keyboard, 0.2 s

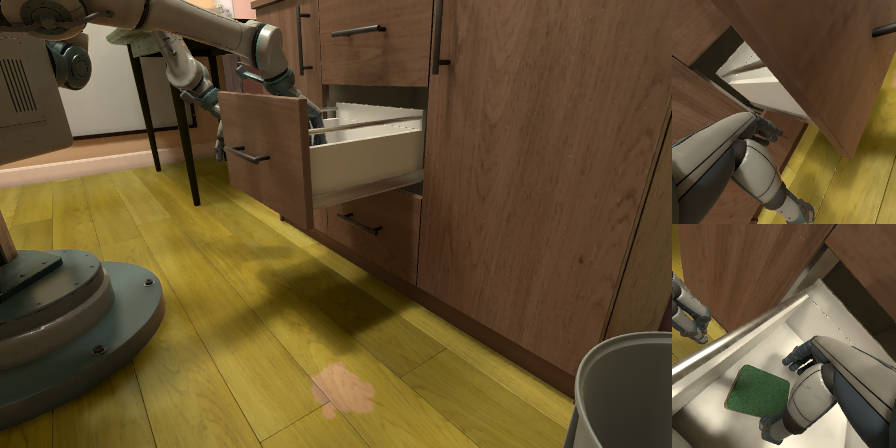R -95 162 855, -10 99 -10, 71 14 69, 76, tips 15 2 122, 21 93 122, 4 93 123, -12 93 119, -28 93 103. L -243 198 947, -1 100 0, -99 -1 -12, 93, tips 15 10 122, 21 -103 119, 4 -105 123, -13 -106 119, -28 -102 98. Camera 533, -1 38 92, 100 3 0

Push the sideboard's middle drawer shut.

R> d2 r35 s4 e1
